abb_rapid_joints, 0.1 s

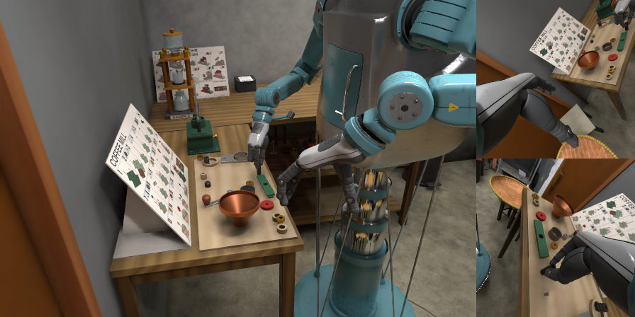R joints -2 45 -34 121 36 -50 -7, 307 -166 50, 0 0 -100, 64 77 0, 2, tips 15 33 125, 16 57 126, 7 44 73. L joints 117 111 -126 138 74 -49 0, 309 350 241, 0 0 -100, -86 50 0, 96, tips 15 12 123, 21 -106 124, 4 -106 125. Torso joints 390. Base. Camera 512 821 588, -12 -88 -46, -99 16 -5
T_ROB_R: MoveAbsJ [-2.0,44.6,-34.2,120.9,35.8,-50.5,-7.0], vmax, fine, tool0;
T_ROB_R: g_MoveTo 2.5;
T_ROB_R: Set_thumb [15.1,33.0,124.5];
T_ROB_R: Set_index [15.8,57.3,125.9];
T_ROB_R: Set_middle [6.7,43.6,73.1];
T_ROB_L: MoveAbsJ [116.8,111.0,-125.7,138.1,73.9,-49.5,-0.1], vmax, fine, tool0;
T_ROB_L: g_MoveTo 96.0;
T_ROB_L: Set_thumb [15.1,12.0,123.1];
T_ROB_L: Set_index [21.2,-105.6,124.2];
T_ROB_L: Set_middle [4.1,-106.2,125.3];
Set_torso [389.9];
Set_base [0.0,0.0,0.0];

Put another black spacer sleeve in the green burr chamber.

T_ROB_R: MoveAbsJ [-1.5,45.4,-33.7,121.8,36.7,-51.2,-6.7], vmax, fine, tool0;
T_ROB_R: g_MoveTo 0.0;
T_ROB_R: Set_thumb [16.1,43.0,121.5];
T_ROB_R: Set_index [17.8,48.3,122.9];
T_ROB_R: Set_middle [6.7,43.5,70.6];
